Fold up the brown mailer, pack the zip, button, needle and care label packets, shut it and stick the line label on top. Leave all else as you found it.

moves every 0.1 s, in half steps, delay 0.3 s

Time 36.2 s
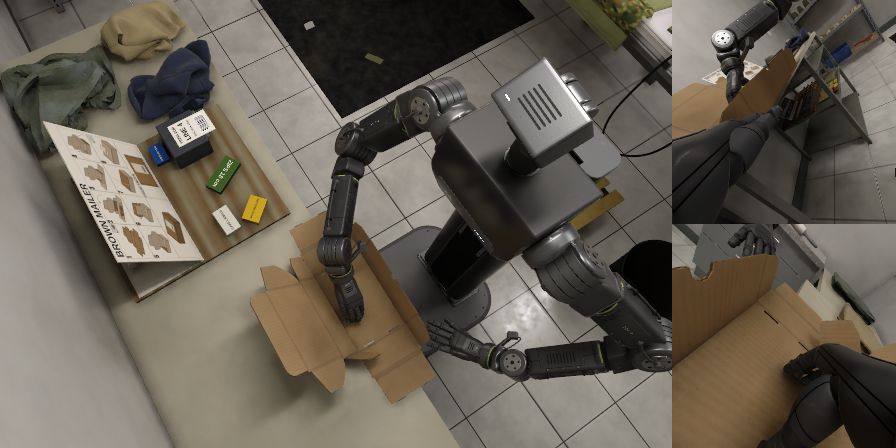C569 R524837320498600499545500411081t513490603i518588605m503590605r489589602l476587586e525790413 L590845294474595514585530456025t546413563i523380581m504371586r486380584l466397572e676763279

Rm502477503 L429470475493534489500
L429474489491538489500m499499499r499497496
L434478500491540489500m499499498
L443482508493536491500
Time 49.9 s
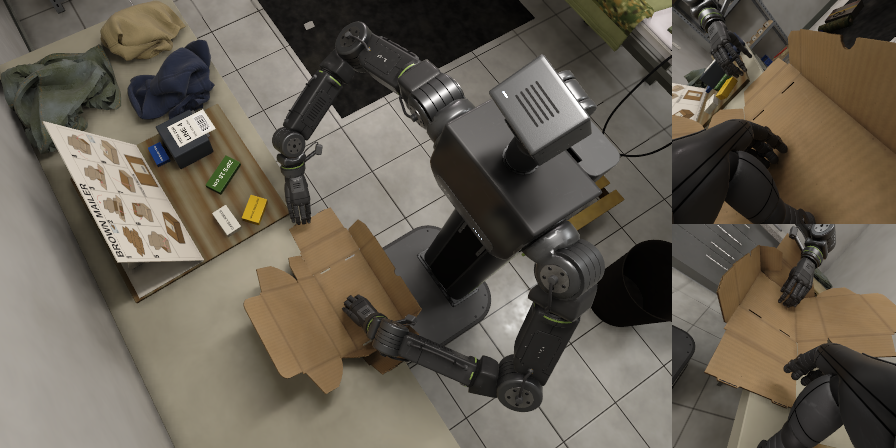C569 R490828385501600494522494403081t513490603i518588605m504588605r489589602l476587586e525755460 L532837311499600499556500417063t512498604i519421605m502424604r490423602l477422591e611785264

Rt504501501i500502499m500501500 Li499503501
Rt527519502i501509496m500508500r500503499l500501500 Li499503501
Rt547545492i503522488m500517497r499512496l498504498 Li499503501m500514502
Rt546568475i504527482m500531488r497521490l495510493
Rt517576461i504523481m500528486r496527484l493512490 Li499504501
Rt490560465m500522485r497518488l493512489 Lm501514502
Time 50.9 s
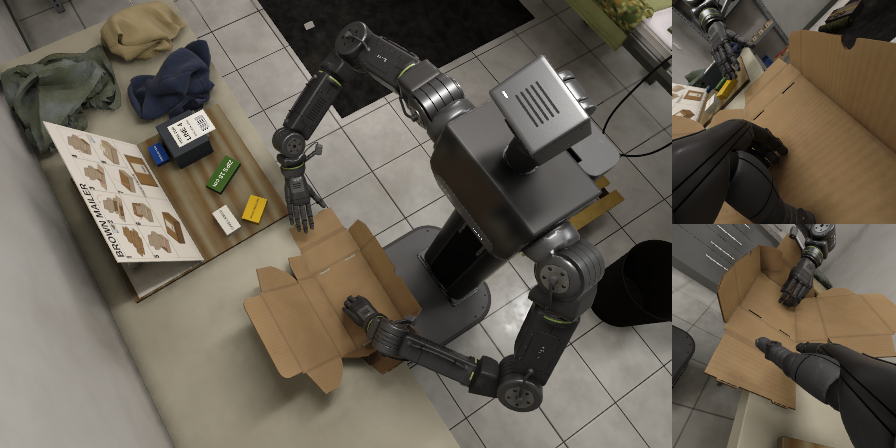C569 R490828385501600494522494403030t557578568i522617586m503625590r486617587l469598578e525755460 L531837311499600499556500417061t513497604i518423606m503424605r490423602l477422591e611785264

R435538456r500502498l500500499
R404558430
R397564413
R421554417l499502497
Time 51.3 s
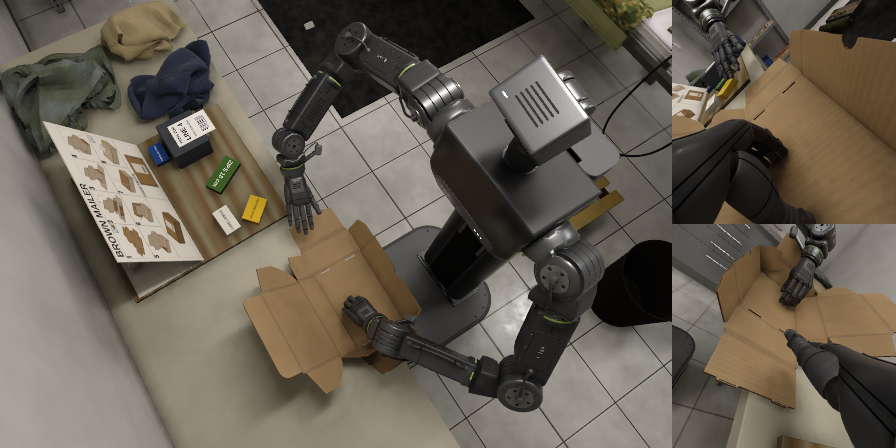C569 R488829384501600494522494403023t547587562i522618585m503628586r485621582l467601574e524761456 L531837311498600499556500417060t513497604i517424606m503424605r490423602l477422591e611785264

R456534431502498502500
R495516448502496504500
R529502460500492502500
R548490471500484502500l500503496 Lm500513501
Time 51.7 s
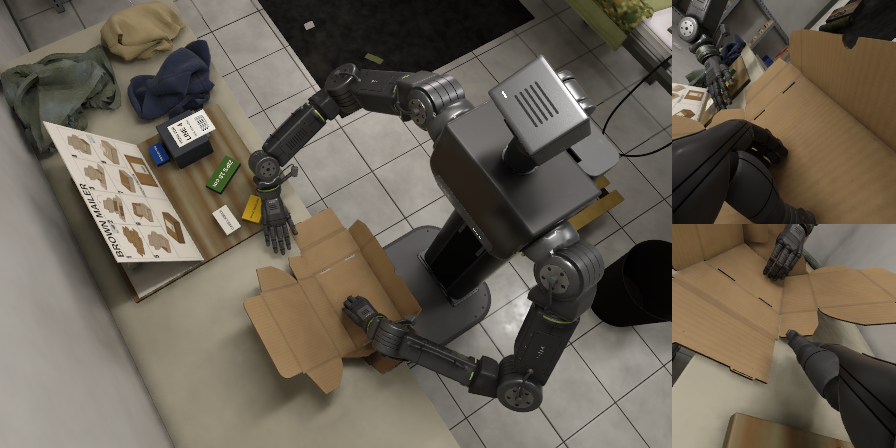C569 R472840370502600494522494403023t546587562i522618585m503629586r485621582l467600576e517775436 L531837311498600499556500417060t513497604i518425605m504424605r490423602l477422591e612785264

R555478486502476502500
R555468494504478502500
R555464494504486500500i501503496
R553468485502496498500l499502497
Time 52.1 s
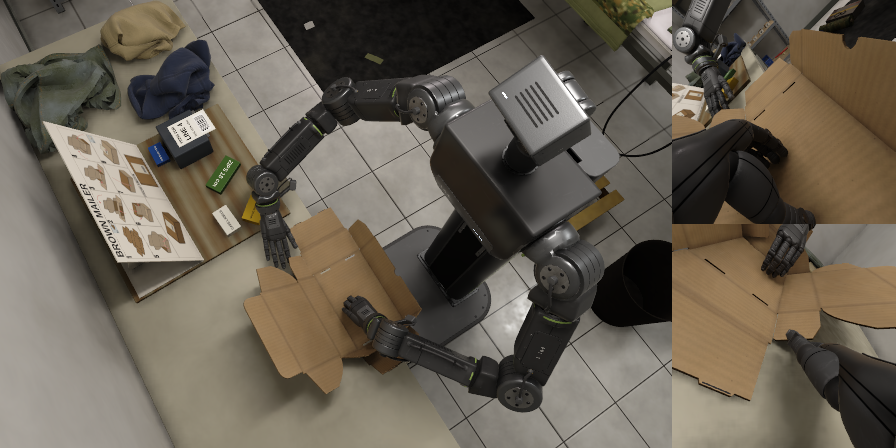C569 R477840364501600495529495404023t547587562i522618585m503629586r485621582l467601575e518776436 L531837311498600499556500417060t513497604i517425605m504424605r490423602l477422591e611785264

R553472479500504498500i501503495 Li500502500
R554480473500512498500i502504494
R550486469500520500500i502504493 Lm500512501
R544490467502522500500i501503495
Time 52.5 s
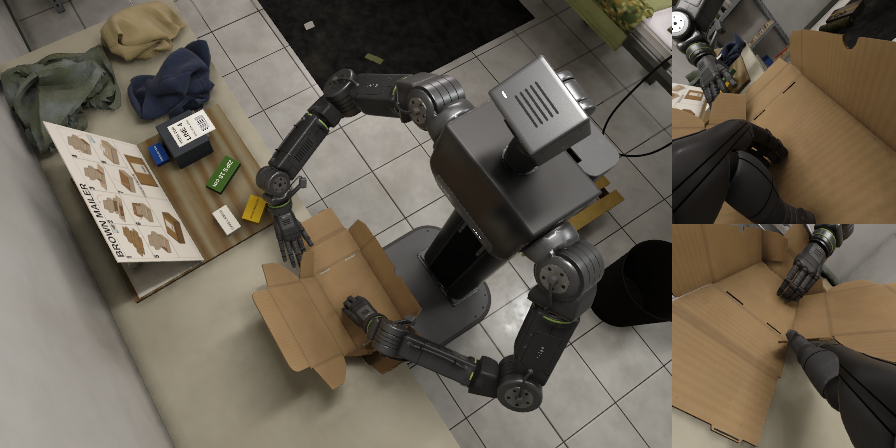C569 R486834363501600497536497407023t547587562i522617585m503629586r485621582l467601574e519773441 L531837311499600499556500417059t513497604i517425605m504425605r490423602l477422591e611785264

R538494468504522500500i500500499
R513498485502518500500m502503497
R479504513496510500500m502503496 Li500502500
R453510541490504497500i499500500m502503496 Lt500501500
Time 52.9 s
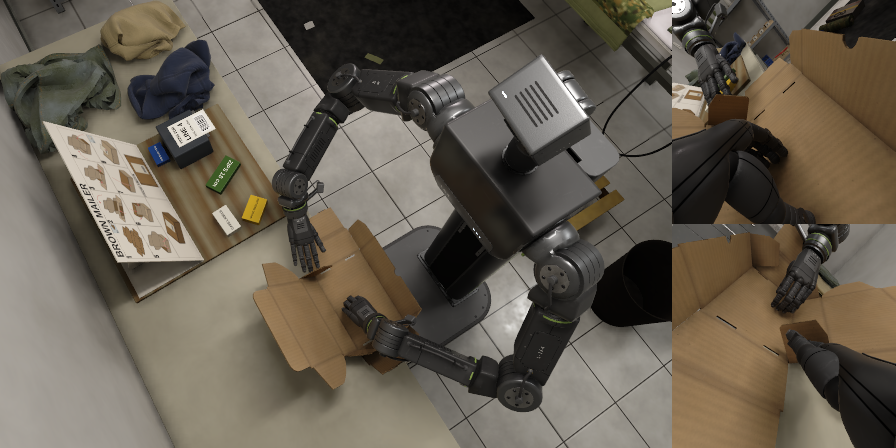C569 R495831358500600498524498403023t547587562i523620583m502627588r485621582l467601574e522773443 L531837311499600499556500417060t513497604i517425605m504425605r490423602l477422591e611785264

R446514557488500497500i500503496m501502497 Li500502500
R465516570486502497500m500501499 Lm499512502
R497516580486504499500m499499501
R536518595488508499500m499499502
